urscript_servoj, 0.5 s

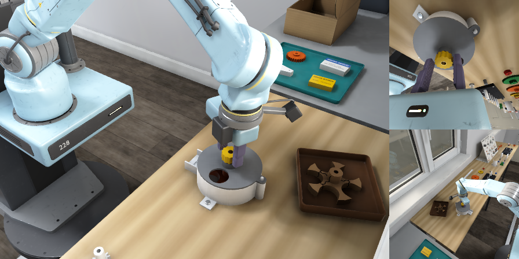R joints -17 43 -28 81 1 73 81, 648 2 77, 0 0 -100, 89 -45 0, 40. Torso joints 362. Camera 857 -409 518, -45 62 -64, 81 59 0
servoj([-0.2932, 0.7461, -0.4966, 1.4052, 0.0155, 1.2791, 1.4181])
rq_move(113)
set_torso([0.362])

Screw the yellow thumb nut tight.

servoj([-0.1538, 0.6983, -0.1939, 1.4160, -0.1941, 1.2226, 0.5167])
